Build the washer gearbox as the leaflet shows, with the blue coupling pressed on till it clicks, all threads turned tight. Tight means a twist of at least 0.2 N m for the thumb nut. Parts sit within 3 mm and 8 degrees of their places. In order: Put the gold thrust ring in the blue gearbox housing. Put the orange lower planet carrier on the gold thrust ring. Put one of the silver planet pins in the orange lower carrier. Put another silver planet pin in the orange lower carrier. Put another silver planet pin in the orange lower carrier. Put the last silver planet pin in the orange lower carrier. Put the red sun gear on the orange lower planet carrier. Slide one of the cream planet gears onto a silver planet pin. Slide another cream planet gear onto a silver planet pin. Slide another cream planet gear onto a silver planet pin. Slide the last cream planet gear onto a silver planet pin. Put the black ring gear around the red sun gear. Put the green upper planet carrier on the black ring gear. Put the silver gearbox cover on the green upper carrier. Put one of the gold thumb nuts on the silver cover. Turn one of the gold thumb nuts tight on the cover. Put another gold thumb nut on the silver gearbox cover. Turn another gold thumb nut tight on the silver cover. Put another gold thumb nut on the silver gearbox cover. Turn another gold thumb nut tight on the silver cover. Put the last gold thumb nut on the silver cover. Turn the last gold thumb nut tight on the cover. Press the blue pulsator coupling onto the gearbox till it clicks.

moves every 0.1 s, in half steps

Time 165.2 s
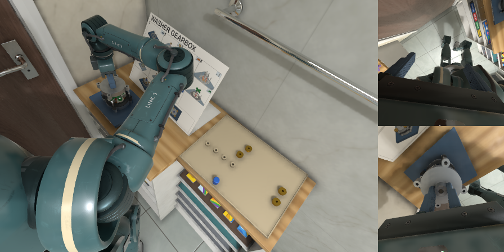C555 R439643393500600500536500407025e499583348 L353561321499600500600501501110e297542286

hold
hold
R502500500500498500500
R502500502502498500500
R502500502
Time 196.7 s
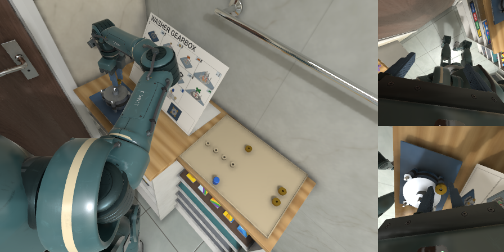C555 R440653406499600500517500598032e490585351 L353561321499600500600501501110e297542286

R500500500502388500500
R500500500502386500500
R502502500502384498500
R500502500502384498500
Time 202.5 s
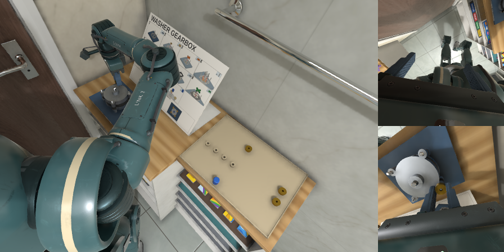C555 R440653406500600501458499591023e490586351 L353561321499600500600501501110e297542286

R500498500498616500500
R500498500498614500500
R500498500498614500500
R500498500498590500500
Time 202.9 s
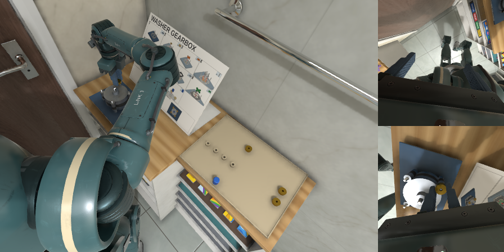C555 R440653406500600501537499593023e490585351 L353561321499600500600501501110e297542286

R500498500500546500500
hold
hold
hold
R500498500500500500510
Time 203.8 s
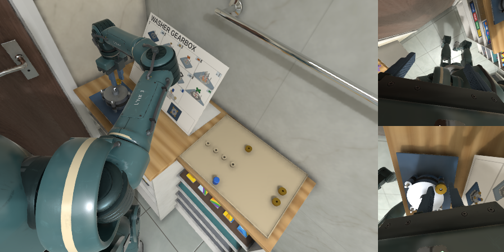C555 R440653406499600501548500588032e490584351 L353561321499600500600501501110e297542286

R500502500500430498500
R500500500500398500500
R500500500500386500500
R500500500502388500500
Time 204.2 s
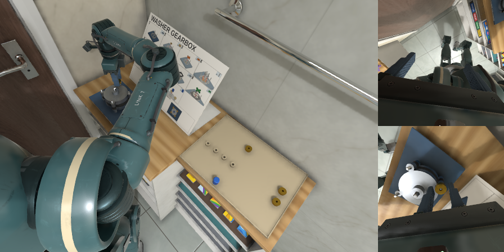C555 R440653406500600500486500599032e490586351 L353561321499600500600501501110e297542286

R500502500502386500500
R502500500502384500500
R502500500500384500500
R500500500500386500500
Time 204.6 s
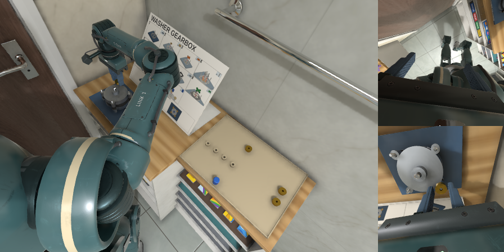C555 R440653406499600501423499564032e490587351 L353561321500600500600500501110e297542286

R498500500502386500500
R500500500502384500500
R500500500502386500500
R500500500502388500500
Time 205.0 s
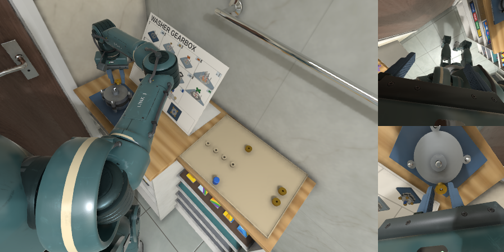C555 R440653406499600501403500476032e491588351 L353561321499600500600501501110e297542286

R500500500502384500500
R500500500502384500500
R500500500500386498500
R500500500500386498500e498498498
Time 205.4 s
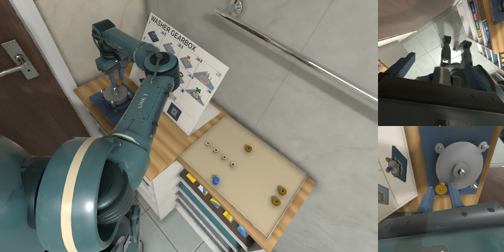C555 R440653406500600501453500412032e491589351 L353561321499600500600501501110e297542286

R500500500502386500500
R500500500502386500500
R500500500500386500500
R500500500500386500500
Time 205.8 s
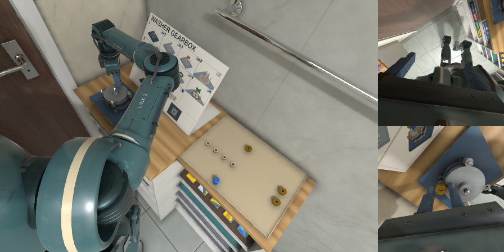C555 R440653406500600501534501406032e491589351 L353561321499600500600501501110e297542286

R500500500500386500500
R500500500502386500500
R500500500502386500500
R500500500500384500500
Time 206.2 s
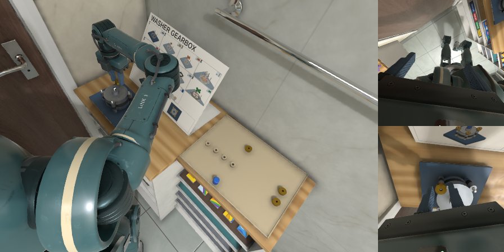C555 R440653406499600501592501462032e491590351 L353561321499600500600501501110e297542286

R500500500500386500500
R500500500500412500500
R502500500500456500500
R500500500
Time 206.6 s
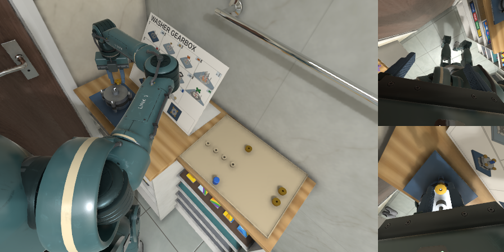C555 R440653406499600500598501522032e491590351 L353561321499600500600501501110e297542286

hold
R500500500502500500481
hold
hold
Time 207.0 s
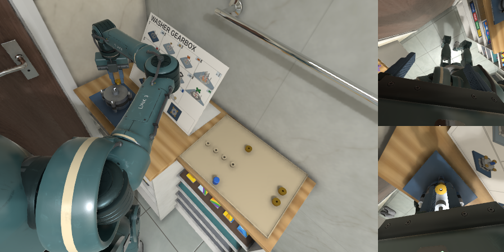C555 R440653406499600501597501523024e491590351 L353561321499600500600501501110e297542286

hold
R500500500498524500500e498492502
R500500500498568500500
R500500500498600500500
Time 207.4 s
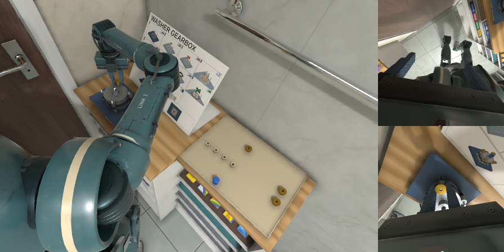C555 R440653406499600500600501510023e491589351 L353561321500600500600500501110e297542286

R500500500498608500500
R500500500498610500500
R500500500498612500500
R500500500498612500500
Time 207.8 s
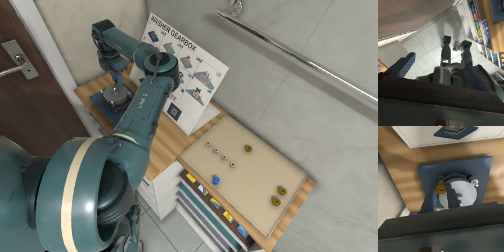C555 R440653406500600501570501429023e491589351 L353561321499600500600501501110e297542286

R500500500498610500500
R502500500498610500500
R502500500498610500500
R502500500498612500500
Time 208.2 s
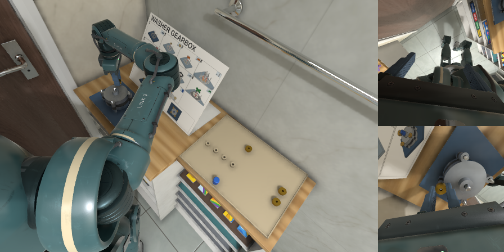C555 R440653406499600501496501400023e491589351 L353561321499600500600501501110e297542286

R500498500498610500500
R500498500498610500500
R500498500498610500500e496490500
R500498500498612502500
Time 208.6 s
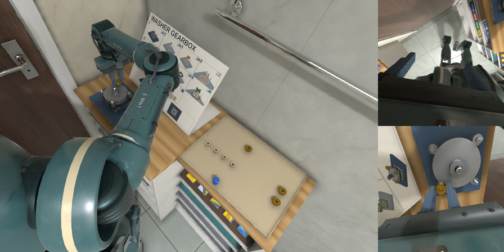C555 R440653406500600501425501434023e491588351 L353561321499600500600501501110e297542286

R500498500498610502500
R500498500498612502500
R500498500498610502500
R500498500498588502500
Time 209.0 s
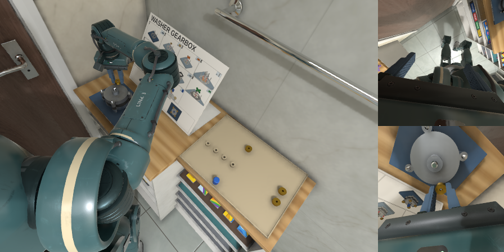C555 R440653406500600501400500498023e490587351 L353561321499600500600501501110e297542286

R500498500500546502500
hold
R500498500500502500500
hold
hold
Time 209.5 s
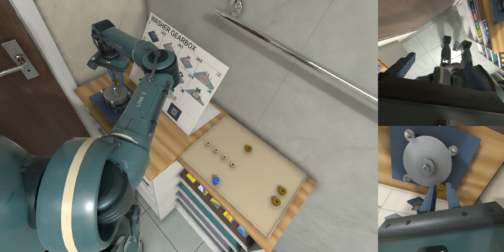C555 R440653406500600501404500527023e490587351 L353561321499600500600501501110e297542286

R500498500500548500500
R500498500498586500500
R500498500498568500500
hold
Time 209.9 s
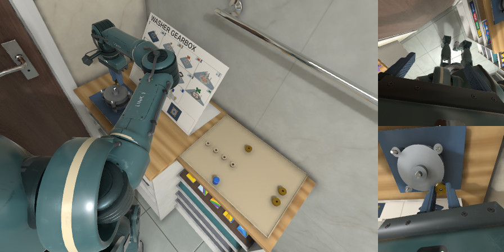C555 R440653406500600500421500561023e490587351 L353561321499600500600501501110e297542286

hold
hold
R500498500500504500510
R500498500500504500509
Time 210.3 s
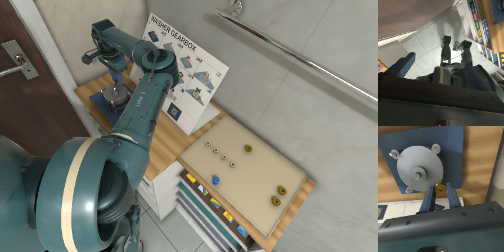C555 R440653406500600500422500563030e490587351 L353561321499600500600501501110e297542286

hold
hold
R500496500
R500486500
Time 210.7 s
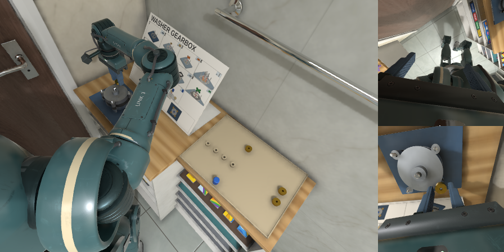C555 R440652406500600500423500564032e490587351 L353561321499600500600501501110e297542286

R502466498
R506444495500498500500
R524442479500490500505
R552462456500478500500
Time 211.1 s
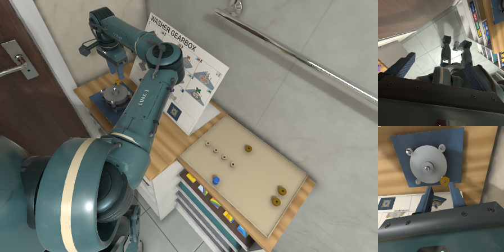C555 R443642403500600500420500560037e493582350 L353561321500600500600500501110e297542286

R576484436500470500500
R585498429500466500500
R587506427500464500500e598494442
R587508427500464500500
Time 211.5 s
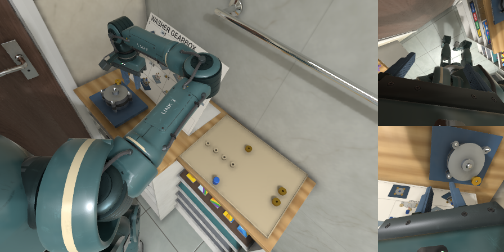C555 R459641390500600501409499541037e515580340 L353561321500600500600500501110e297542286

R587508425498464500500
R587510425498464498500
R589510426500464498500
R587510427500464500500
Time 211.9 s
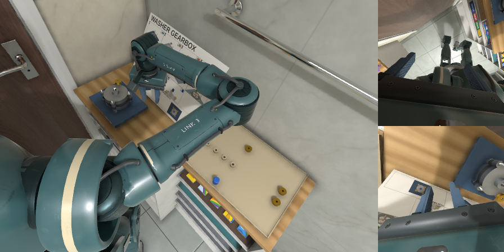C555 R477643374500600501401500516037e532582323 L353561321500600500600500501110e297542286

R587510427498464500500
R587512427498464500500
R587512427500464498500
R587510425500464498500
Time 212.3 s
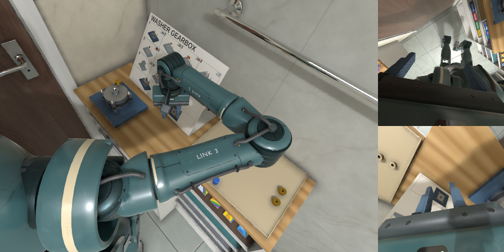C555 R498645356500600501401500486037e545586301 L353561321500600500600500501110e297542286

R585510425498464500500
R585510427498466500500
R587510427500464498500
R587510427500464498500
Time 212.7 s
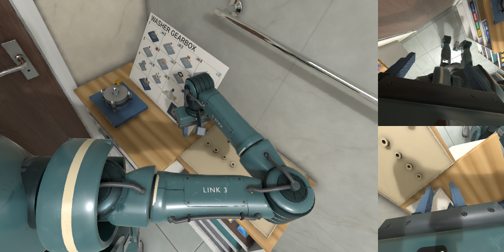C555 R516647341500600501408500461037e549590276 L353561321500600500600500501110e297542286

R587510427500464500500e488526387
R587510427498464500500e481530395
R587512429500464500500
R589512430500464498500
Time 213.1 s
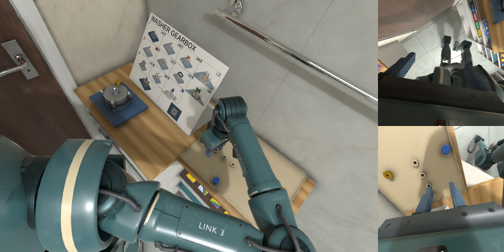C555 R535649325499600501421500439037e545596253 L353561321500600500600500501110e297541286

R593510432500462498500
R594510440500462498500e474508442
R597512446500462500500e480506460
R602514451500462500500e488502477
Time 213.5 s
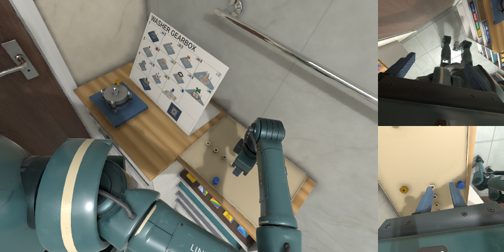C555 R553651314500600501438500422037e540597240 L353561321500600500600500501110e297542286

R602512457500462498500e495498490
R605512463500462498500e500500500
R605512467500464498500e507498513
R608514473500464498500e515494527
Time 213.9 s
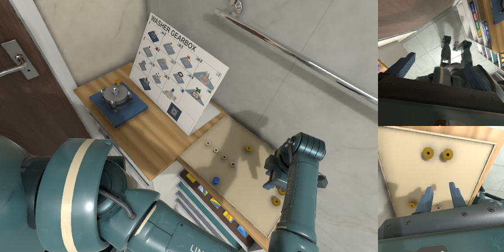C555 R578655305500600500464500407037e540597240 L353561321500600500600500501110e297542286

R596520480500468498500e515496531
R579530486500474498500e515498533
R554534492500482498500e513502529
R526530497500490498500
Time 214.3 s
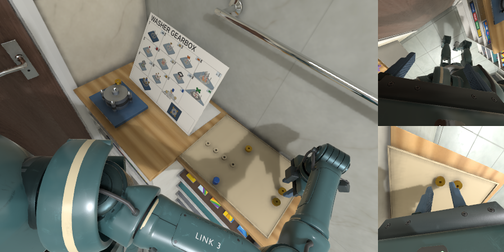C555 R593661302500600500480500402037e543597246 L353561321500600500600501501110e297542286

R508520501
hold
hold
hold
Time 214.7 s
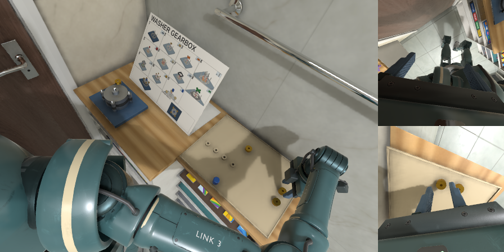C555 R593663302501600500481500402037e543597247 L353561321499600500600501501110e297542286

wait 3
R500502500
hold
R500502500
hold
hold
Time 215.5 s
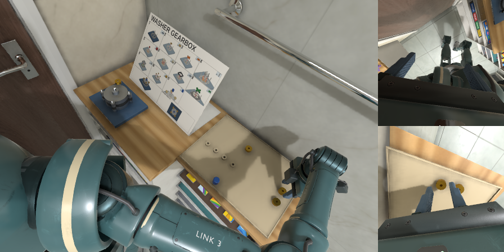C555 R593663302501600500481500402037e543597247 L353561321499600500600501501110e297542286

R500504500500502500500
R498512500500506500500
R500522500500508500500
R500526502500508500500
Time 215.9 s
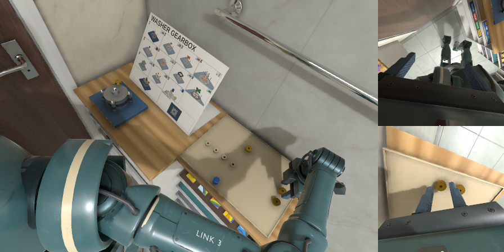C555 R593665302501600500477500403037e543597247 L353561321500600500600500501110e297542286

R500522500
R500514500
hold
hold
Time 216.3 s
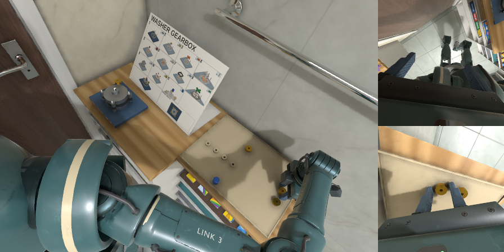C555 R593669302501600500476500403037e543597248 L353561321499600500600501501110e297542286

hold
R500500500500500500476
hold
hold
hold
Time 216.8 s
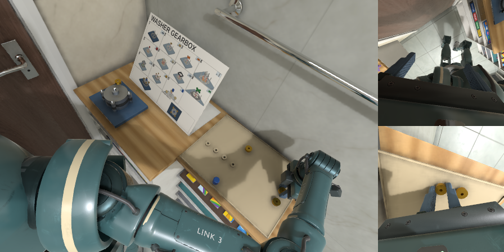C555 R593669302501600500476500403023e543597248 L353561321499600500600501501110e297542286

hold
hold
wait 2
R500490500
R500476500
